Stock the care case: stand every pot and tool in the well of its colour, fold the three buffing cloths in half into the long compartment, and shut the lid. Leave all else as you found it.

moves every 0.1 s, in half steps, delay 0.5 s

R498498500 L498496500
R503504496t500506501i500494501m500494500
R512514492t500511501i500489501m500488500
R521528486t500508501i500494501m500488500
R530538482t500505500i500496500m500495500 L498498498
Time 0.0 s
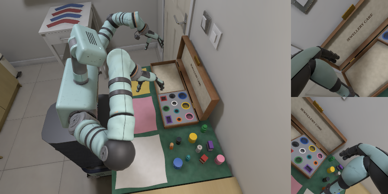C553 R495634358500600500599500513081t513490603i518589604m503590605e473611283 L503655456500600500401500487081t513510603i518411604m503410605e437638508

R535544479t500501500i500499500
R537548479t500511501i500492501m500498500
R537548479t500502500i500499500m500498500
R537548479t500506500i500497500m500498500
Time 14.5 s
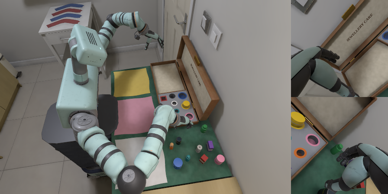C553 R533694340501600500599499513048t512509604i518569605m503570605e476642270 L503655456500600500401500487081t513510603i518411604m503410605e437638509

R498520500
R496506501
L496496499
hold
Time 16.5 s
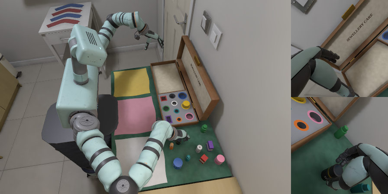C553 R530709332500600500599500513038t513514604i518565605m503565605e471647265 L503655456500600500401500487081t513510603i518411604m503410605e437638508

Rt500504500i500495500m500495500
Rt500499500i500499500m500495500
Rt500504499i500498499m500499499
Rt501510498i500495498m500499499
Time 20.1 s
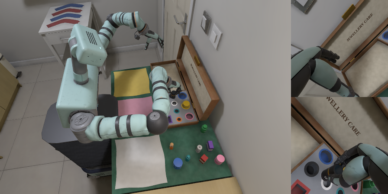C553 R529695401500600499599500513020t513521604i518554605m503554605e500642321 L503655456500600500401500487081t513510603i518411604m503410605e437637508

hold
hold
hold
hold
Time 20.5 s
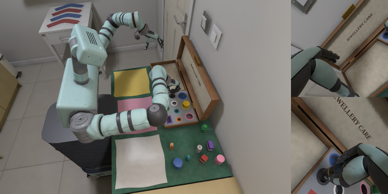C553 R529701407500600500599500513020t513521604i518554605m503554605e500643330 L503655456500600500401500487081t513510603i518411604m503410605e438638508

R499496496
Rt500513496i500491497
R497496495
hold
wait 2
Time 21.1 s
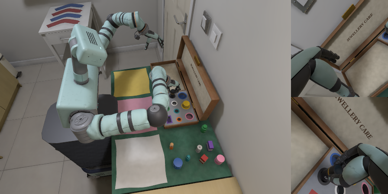C553 R529701407500600500599500513020t513521604i518554605m503554605e500644330 L503655456500600500401500487081t513510603i518411604m503410605e437638508

R498498498502500500500
R498500500506500501500
hold
R498500498
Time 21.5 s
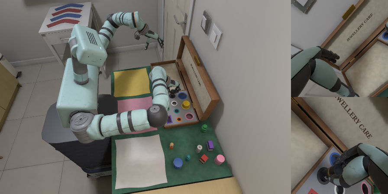C553 R529701407500600500599500513020t512521604i518554605m503554605e500643329 L503655456500600500401500487081t513510603i518411604m503410605e437638508

R498502498
R498502498
R498504498
R498508498
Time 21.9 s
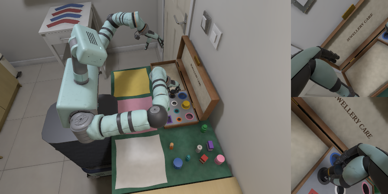C553 R529702407500600502599500513020t512521604i518553605m503554605e500644329 L503655456500600500401500487081t513510603i518411604m503410605e437638508

R498508498
R496508497e499502504
R496508497e499496506
R498508500e499498506
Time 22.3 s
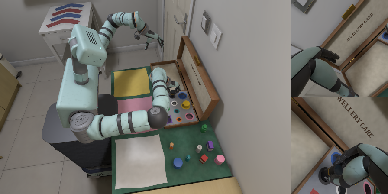C553 R529703407500600502599500513020t512521604i518553605m503554605e500645329 L503655456500600500401500487081t513510603i518411604m503410605e437638508

R498508500
R498506498
R498504498
hold
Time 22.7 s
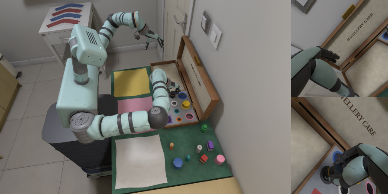C553 R529705407500600502599500513020t512521604i518553605m503554605e500646329 L503655456500600500401500487081t513510603i518411604m503410605e437637508

hold
Rt501510498i499494498m500497499
Rt500503500i500498500m500499500
Rt500499500i500501500m500501500
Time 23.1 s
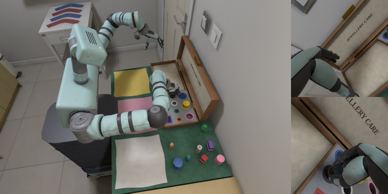C553 R529707407500600502599500513020t512521604i518553605m503554605e500645330 L503655456500600500401500487081t513510603i518411604m503410605e437637508

Rt500499500i500501500
Rt500499500i500502500m500502500
Rt500498500i500502500m500503500
Rt500495500i500507500m500507500
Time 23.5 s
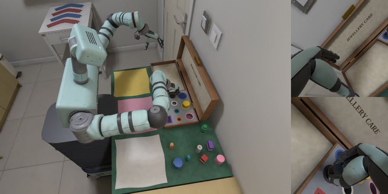C553 R529708407500600502599500513021t512520604i518554605m503554605e500646330 L503655456500600500401500487081t513510603i518411604m503410605e437637508

Rt500494500i500508500m500507500
Rt500497500
hold
R498494498
R498480498
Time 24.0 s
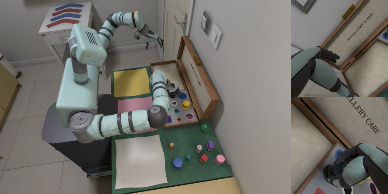C553 R529708407500600502599500513026t512518604i518556605m503557605e500646330 L503655456500600500401500487081t513510603i518411604m503410605e437637508

R498462498
R497444495
R500436490
R507448467
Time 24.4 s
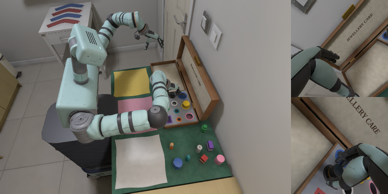C553 R529708407500600502599500513037t512514604i518564605m503563605e500646330 L503655456500600500401500487081t513510603i518411604m503410605e437637508

R514468442
R519484428
R520494424498500500500
R518496422
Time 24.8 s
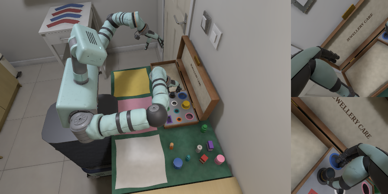C553 R529699406500600503599500513037t512514604i518564605m503563605e500641329 L503655456500600500401500487081t513510603i518411604m503410605e437637508

R518496424
R520496424
R520498423
R518498422e481510443
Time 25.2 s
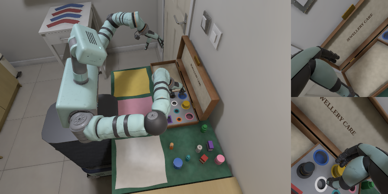C553 R533693394500600503599500513037t512514604i518564605m503563605e499636318 L503655456500600500401500487081t513510603i518411604m503410605e437637508

R520498423e479510445
R520498424498500500500e477510446
R518496424
R518496424
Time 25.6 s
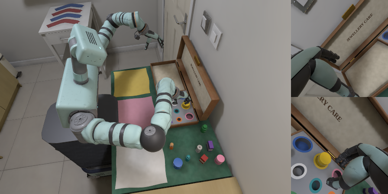C553 R538693377500600502599499513037t512514604i518564605m503563605e496636303 L503655456500600500401500487081t513510603i518411604m503410605e437637509

R520498424
R520496424
R520496424
R520498424498500500500
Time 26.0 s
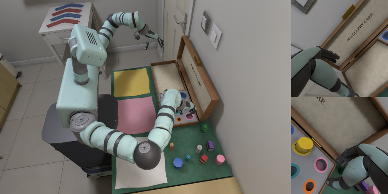C553 R543693361500600501599500513037t512514604i518564605m503563605e491638290 L503655456500600500401500487081t513510603i518411604m503410605e437638508

R520498424
R518498424
R517500428
R514522442
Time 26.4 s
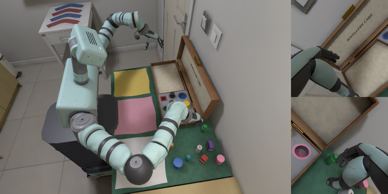C553 R547693344500600501599500513037t512514604i518564605m503563605e484638279 L503655456500600500401500487081t513510603i518411604m503410605e437638508

R511544459
R505554478
R499552494
R498542500
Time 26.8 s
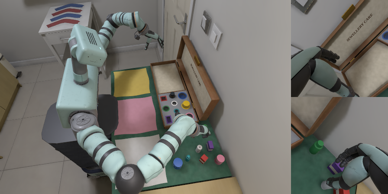C553 R552693327500600501599500513037t512514604i518564605m503563605e477639271 L503655456500600500401500487081t513510603i518411604m503410605e437638508

R498528502
R498512502
hold
hold
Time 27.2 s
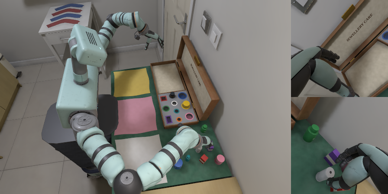C553 R554704320500600501599500513037t512514604i518564605m503563605e475643269 L503655456500600500401500487081t513510603i518411604m503410605e437638508

R498496500
hold
hold
hold
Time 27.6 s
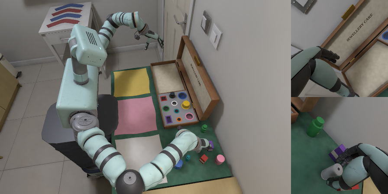C553 R554709320500600501599500513037t512514604i518564605m503563605e476646269 L503655456500600500401500487081t513510603i518411604m503410605e437638508

R498496502
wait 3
Rt501506500i499495500m501495500
hold
Ri500495500m500495500
Rt500504500i500495500m500495500
Rt500504500i500495500m500495500
Rt500504500i500495500m500495500
Rt500504500i500495500m500495500
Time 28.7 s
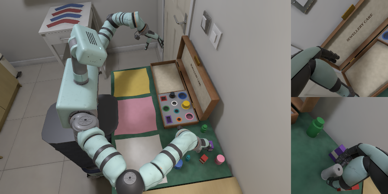C553 R554709320500600501599500513032t512517604i518562605m503561605e476646269 L503655456500600500401500487081t513510603i518411604m503410605e437638508

Rt500499500i500499500m500495500
Rt500504499i500497499m500500499
Rt501510498i500495498m500499499
Rt501514497i500493498m500499499
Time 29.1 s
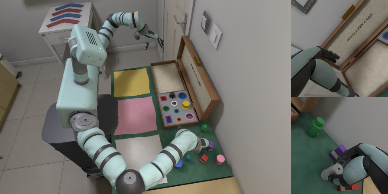C553 R554709320500600501599500513021t513522604i518556605m504555605e476646269 L503655456500600500401500487081t513510603i518411604m503410605e437638508

Rm500497499
Ri499492498m500495499
hold
hold
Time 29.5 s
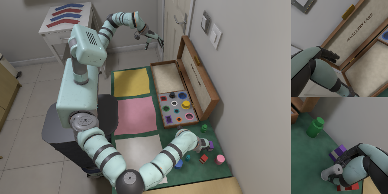C553 R554709320500600501599500513019t513521605i518554605m504553605e476646269 L503655456500600500401500487081t513510603i518411604m503410605e437638508

hold
R498482500t501512496i500491497
R498462500
R496446501
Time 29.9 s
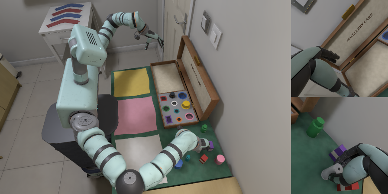C553 R554709320500600501599500513017t513523605i518554605m503553605e476646269 L503655456500600500401500487081t513510603i518411604m503410605e437638508

R494436507t501514496m500496498
R491442525
R484456546
R479476561
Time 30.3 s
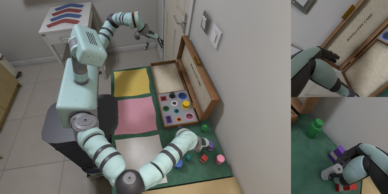C553 R555707320500600501599500513017t513523605i518554605m503553606e476645269 L503655456500600500401500487081t513510603i518411604m503410605e437638508

R477490569
R475496570
R475496572e533490540
R475498572e533494540
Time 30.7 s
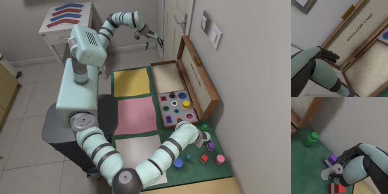C553 R553695324501600501599499513017t513523604i518553605m503552605e475641269 L503655456500600500401500487081t513510603i518411604m503410605e437638508

R475496570500500500500
R475498570
R477496571
R475496570
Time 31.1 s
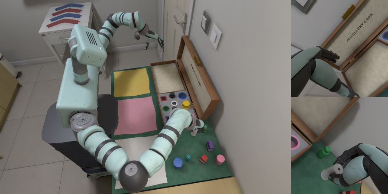C553 R548693339500600500599500513017t513523604i518553605m503552605e480639274 L503655456500600500401500487081t513510603i518411604m503410605e437638508

R475496570
R475496570
R475498570
R475498570
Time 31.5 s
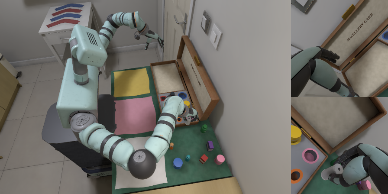C553 R543693354500600500599500513017t513523604i518553605m503552605e486638283 L503655456500600500401500487081t513510603i518411604m503410605e438638508

R475498570
R475498570
R476502566
R482516549
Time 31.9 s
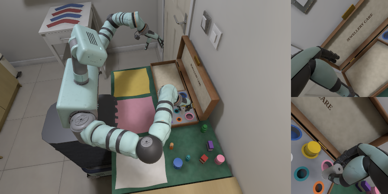C553 R538693370500600500599500513017t513523604i518553605m503552605e493637294 L503655456500600500401500487081t513510603i518411604m503410605e437638508

R488530530
R495532513
R498526502
hold
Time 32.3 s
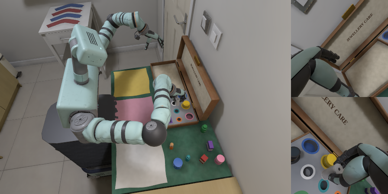C553 R533694386500600500599500513017t513523604i518553605m503552605e497636308 L503655456500600500401500487081t513510603i518411604m503410605e437638508

R496500497
hold
R498498498
hold
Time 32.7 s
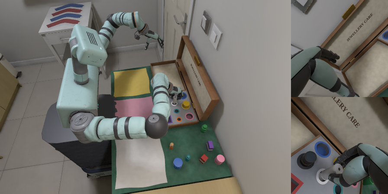C553 R531700393500600500599500513017t513523604i518553605m503552605e499639316 L503655456500600500401500487081t513510603i518411604m503410605e437638508

hold
Ri499491497m501495498
R499496496
hold
R498498498
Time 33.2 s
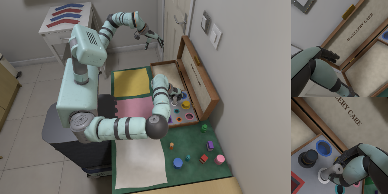C553 R531701392500600500599500513017t513523604i518553605m503552605e499640316 L503655456500600500401500487081t513510603i518411604m503410605e437638508

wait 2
R496498499499500496500
R494498501498500491500
R494498501
R496500499
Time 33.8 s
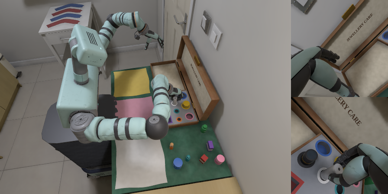C553 R531701392500600500599500513017t513523604i518553605m504552605e499640316 L503655456500600500401500487081t513510603i518411604m503410605e437638508

R498502498
R498504498
R498506498
R498508498
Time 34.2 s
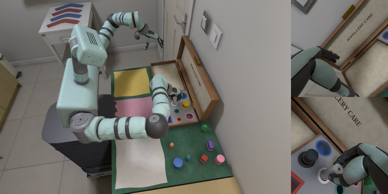C553 R531702392504600499599496513017t513523604i518553605m504552605e499640317 L503655456500600500401500487081t513510603i518411604m503410605e437638508

R498508498
R498508498
R498508498
R498508498
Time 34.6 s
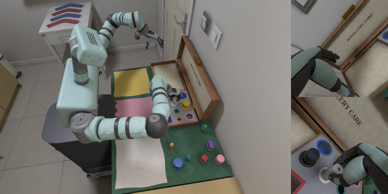C553 R531703392504600499599496513017t513523604i518553605m504552605e499640317 L503655456500600500401500487081t513510603i518411604m503410605e437638508

R498508498
R498506500
R498502500
R498500498
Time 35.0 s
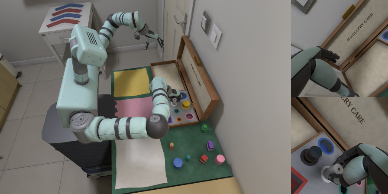C553 R531706392504600499599496513017t513523604i518553605m504552605e500642317 L503655456500600500401500487081t513510603i518411604m503410605e437638508

hold
hold
Rt501511497i499493498m500496498
Rt500504499i500498499m500499499
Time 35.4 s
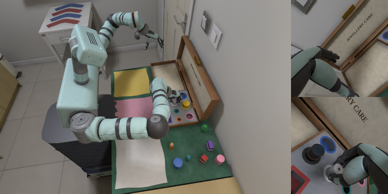C553 R531708393504600499599496513017t513523604i518553605m504552605e500643317 L503655456500600500401500487081t513510603i518411604m503410605e437638508

Rt500499500i500501500m500501500
Rt500499500i500501500m500501500
Rt500498500i500502500m500502500
Rt500498500i500502500m500503500
Rt500494500i500506500m500508500
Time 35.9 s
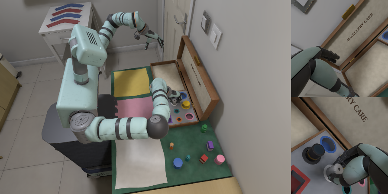C553 R531708392504600499599496513017t513523604i518553605m504552605e500643317 L503655456500600500401500487081t513510603i518411604m503410605e437638508

Rt500490500i500511500m500512500
Rt500492500
hold
hold
hold
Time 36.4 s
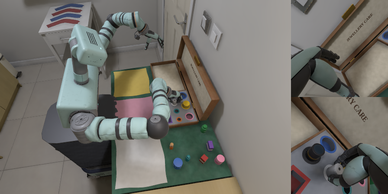C553 R531708392504600499599496513022t513521604i518556605m503555605e500643317 L503655456500600500401500487081t513510603i518411604m503410605e437638508

R498494498
R498480498
R498464498
R499448494
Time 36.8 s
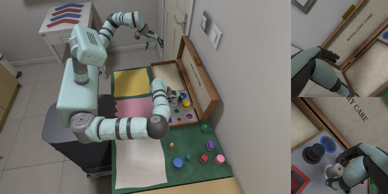C553 R531708392504600499599496513042t513512604i518567605m503567605e500643317 L503655456500600500401500487081t513510603i518411604m503410605e437638508

R501440486
R508454461
R517474438500500502500
R523488427
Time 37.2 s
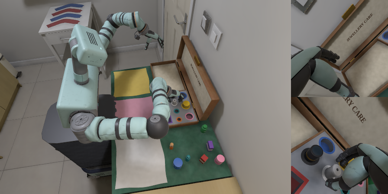C553 R531705392504600499599496513043t513511604i518567605m503567605e500642317 L503655456500600500401500487081t513510603i518411604m503410605e437638508

R524494425502500502500e483512433
R521494427501500504500e482514439
R521494427
R525496428500500502500
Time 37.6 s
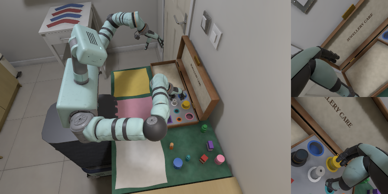C553 R532695387504600499599496513043t513511604i518567605m503567605e498636312 L503655456500600500401500487081t513510603i518411604m503410605e437638508

R529496428
R535496432
R540496437
R549498443
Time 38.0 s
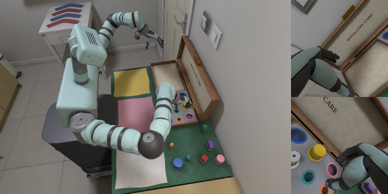C553 R538694371501600500599499513043t513511604i518567605m503567605e494637298 L503655456500600500401500487081t513510603i518411604m503410605e437637509

R555498452
R563498470500502500500
R568504488
R557524502
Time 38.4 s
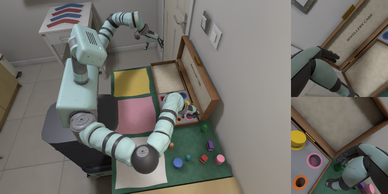C553 R547694354501600500599500513043t513511604i518567605m503567605e488638285 L503655456500600500401500487081t513510603i518411604m503410605e437638508

R542542507
R522552505500500498500
R504552503
R498540502
